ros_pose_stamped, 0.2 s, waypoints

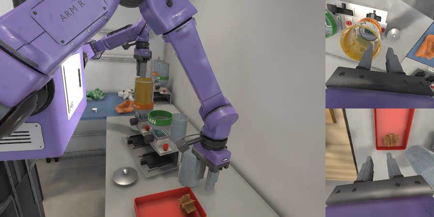R 489 -175 173, 1 0 -100, -27 96 0, 34. L 359 354 374, 0 0 -100, -28 96 0, 34. Base. Camera 253 -525 538, 24 90 -36, 97 -22 8
right_pose: {position: {x: 0.4892, y: -0.1752, z: 0.1730}, orientation: {x: -0.136, y: 0.991, z: -0.002, w: 0.003}}
right_gripper: {position: 0.0342}
left_pose: {position: {x: 0.3588, y: 0.3539, z: 0.3740}, orientation: {x: 0.141, y: -0.990, z: -0.001, w: 0.000}}
left_gripper: {position: 0.0340}
base: {forward: 0.0000, left: 0.0000, turn_left: 0.000}

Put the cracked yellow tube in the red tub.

right_pose: {position: {x: 0.4892, y: -0.1751, z: 0.1730}, orientation: {x: -0.136, y: 0.991, z: -0.002, w: 0.003}}
left_pose: {position: {x: 0.3592, y: 0.3536, z: 0.3505}, orientation: {x: 0.141, y: -0.990, z: 0.000, w: 0.000}}
